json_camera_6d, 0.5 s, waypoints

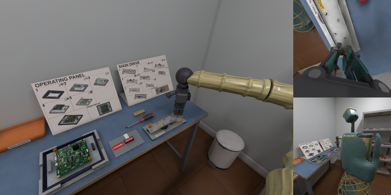R 189 82 787, 1 82 58, 13 -57 81, 14. Base. Head -20 35. Camera 608, 0 -81 -58
{"arm": {"position": [0.189, 0.082, 0.787], "rotation": [-0.992, -0.067, 0.108, 0.127, -0.575, 0.809], "gripper": 0.014}, "base": [0.000, 0.000, 0.000], "head": [-0.341, 0.619]}

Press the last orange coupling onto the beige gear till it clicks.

{"arm": {"position": [0.189, 0.087, 0.790], "rotation": [-0.992, -0.068, 0.108, 0.127, -0.575, 0.808], "gripper": 0.000}, "base": [0.000, 0.000, 0.000], "head": [-0.341, 0.619]}
